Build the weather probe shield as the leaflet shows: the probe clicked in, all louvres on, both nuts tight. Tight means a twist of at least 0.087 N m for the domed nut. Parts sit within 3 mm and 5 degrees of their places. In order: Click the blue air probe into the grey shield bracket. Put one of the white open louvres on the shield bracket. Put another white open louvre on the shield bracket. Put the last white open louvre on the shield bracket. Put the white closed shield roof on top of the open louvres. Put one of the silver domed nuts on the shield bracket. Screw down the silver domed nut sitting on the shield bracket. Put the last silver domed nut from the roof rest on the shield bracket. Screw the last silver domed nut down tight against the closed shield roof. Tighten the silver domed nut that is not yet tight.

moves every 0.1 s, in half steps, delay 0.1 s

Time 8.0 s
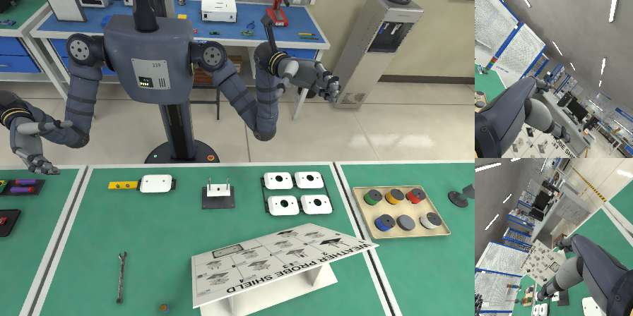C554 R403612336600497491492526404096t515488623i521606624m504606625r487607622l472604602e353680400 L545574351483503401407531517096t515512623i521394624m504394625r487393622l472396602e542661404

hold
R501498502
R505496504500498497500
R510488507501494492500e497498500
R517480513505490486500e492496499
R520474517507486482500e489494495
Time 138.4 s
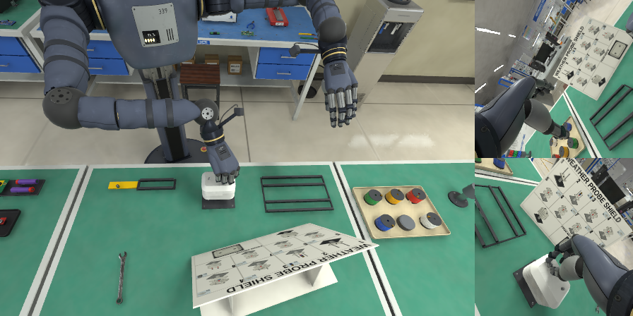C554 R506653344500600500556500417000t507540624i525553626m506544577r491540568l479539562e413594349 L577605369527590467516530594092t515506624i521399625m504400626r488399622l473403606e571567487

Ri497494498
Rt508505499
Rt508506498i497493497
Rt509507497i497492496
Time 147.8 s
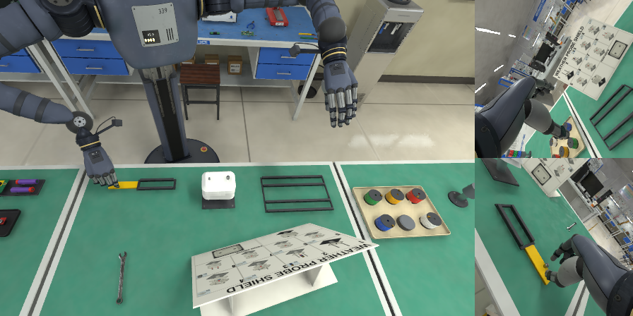C554 R407681351502599490555490417011t515528625i516565626m506544575r490540566l479539560e326587374 L577605369527590467516530594092t515506624i521399625m504400626r488399622l473403606e571567487

R502516493516500505500
R500518497508500501500
R500518500
R500512500500500500500
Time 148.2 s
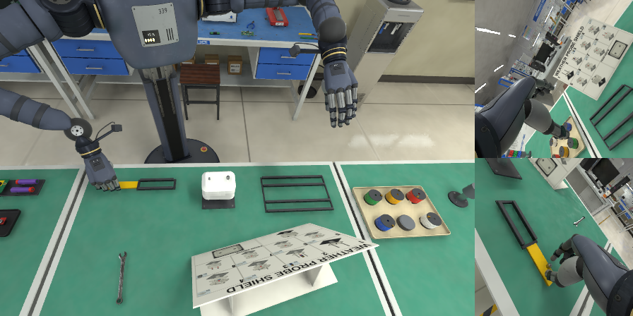C554 R407685350500600500555500417011t515528625i516565626m506544575r490540566l479539560e328587371 L577605369527590467516530594092t515506624i521399625m504400626r488399622l473403606e571567487

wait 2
R498500501
Rt501506500i500495500
Rt500507500i500494500
Ri500494500
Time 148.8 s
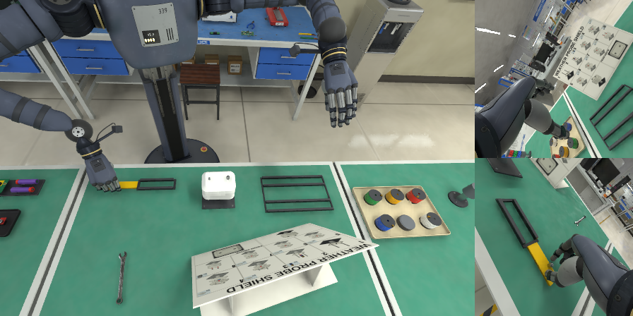C554 R407685350500600500555500417010t515529625i516564626m506543575r490540566l479539560e329588371 L577605369527590467516530594092t515506624i521399625m504400626r488399622l473403606e571567487

Rt500506500i501493500
Rt500505500i501494500
Rt500502499
Rt501506498i501494498m500500499r500500499
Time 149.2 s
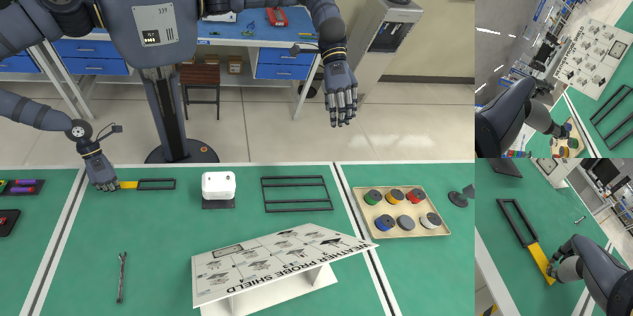C554 R407685350500600500555500417000t515535625i516557627m506543574r490540566l479539560e329588371 L577605369527590467516530594092t515506624i521399625m504400626r488399622l473403606e571567487

Rt501510496i501490496m500500497r500500497l500500497
R500498500i501491496l501500497
R500486500t501511497i501490497m500500497r500500497
R502468499m500500497r500500497l501501497
